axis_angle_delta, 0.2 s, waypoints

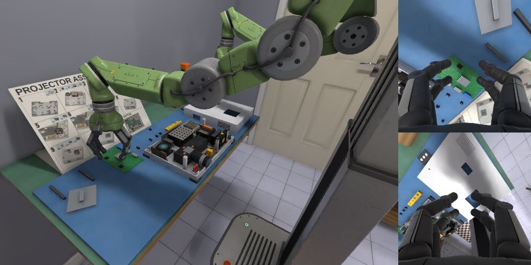R 469 -259 215, 0 0 -100, -66 -76 0, 23, tips 18 -20 147, 18 20 146, -18 20 146, -18 -19 146. L 555 330 83, -5 6 -100, 79 61 0, 50, tips 19 33 147, 18 -33 146, -18 -33 147, -18 33 147. Base. Camera 55 627 506, 43 -73 -53, -84 -54 6

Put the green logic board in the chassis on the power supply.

right position: 0.0 0.0 -0.1; gripper: 2.3; thumb: 0.0 0.0 0.0; index: 0.0 0.0 0.0; middle: 0.0 0.0 0.0; ring: 0.0 0.0 0.0
left position: 1.7 -1.8 -0.3; rotation: 0.02 0.00 -1.00 19.1; gripper: 5.0; thumb: 0.0 0.0 0.0; index: 0.0 0.0 0.0; middle: 0.0 0.0 0.0; ring: 0.0 0.0 0.0
base: 0.0 0.0 0.0
